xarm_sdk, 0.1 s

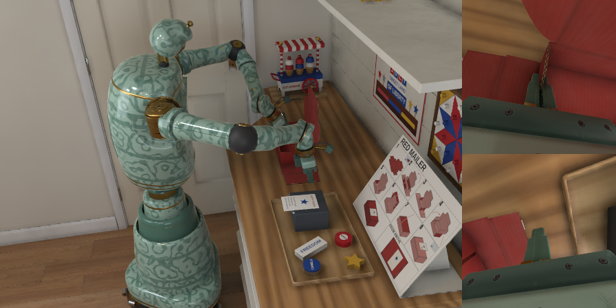R 580 -252 40, 15 4 -99, -5 -100 -5, 0. L 591 125 22, 68 -1 -74, -2 -100 0, 3. Base. Camera 266 -1676 1072, 2 85 -53, 99 -7 -8
right.set_servo_cartesian([579.9, -252.4, 39.5, -177.2, -8.6, -3.0])
right.set_gripper_position(0)
left.set_servo_cartesian([591.2, 124.8, 22.1, -180.0, -42.6, -1.0])
left.set_gripper_position(20)
base.move(0.0, 0.0, 0.0)

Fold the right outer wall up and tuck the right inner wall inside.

right.set_servo_cartesian([580.3, -252.5, 39.9, -177.2, -8.6, -3.0])
left.set_servo_cartesian([591.5, 124.8, 18.4, -179.9, -42.9, -0.9])
left.set_gripper_position(2)
base.move(0.1, 0.0, 0.0)
